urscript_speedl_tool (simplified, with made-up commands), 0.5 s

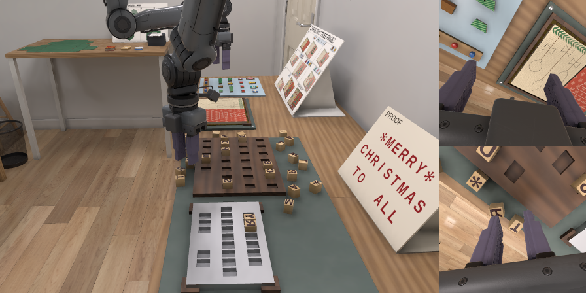R -83 391 767, 0 100 0, 79 0 -61, 30. L 1 318 1421, 0 100 0, 36 0 -93, 94. Base. Camera 465, 0 43 90, 100 1 0

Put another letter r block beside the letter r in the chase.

right: speedl(in_tool([0.012, -0.042, 0.042, 0.00, 0.00, 0.12]), a=5)
right: rq_move(173)
left: speedl(in_tool([0.000, 0.000, 0.000, 0.00, 0.00, 0.00]), a=5)
left: rq_move(0)
set_base([0.000, 0.000, 0.000])
